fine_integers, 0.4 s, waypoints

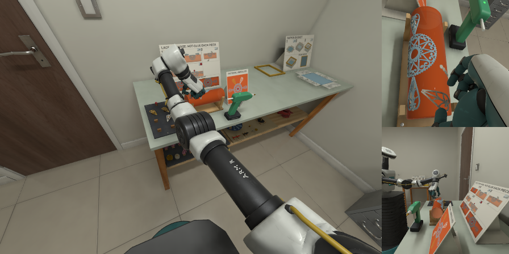R 693 -254 123, 22 3 -97, -39 -91 -12, 23, tips 17 21 107, 17 73 108, 6 43 74, -10 40 66, -21 39 60. Base. Camera 165 -32 505, 62 -27 -74, -34 -94 6
69273,-25351,12285,-29822,6229,-3231,2283,1694,2058,10691,1688,7334,10791,610,4348,7433,-976,4020,6601,-2138,3927,5962,0,0,0

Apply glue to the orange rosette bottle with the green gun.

69046,-25309,15190,-29821,6222,-3236,2298,1688,2038,10691,1690,7341,10786,611,4350,7444,-977,4020,6614,-2068,3909,5885,1,0,-2
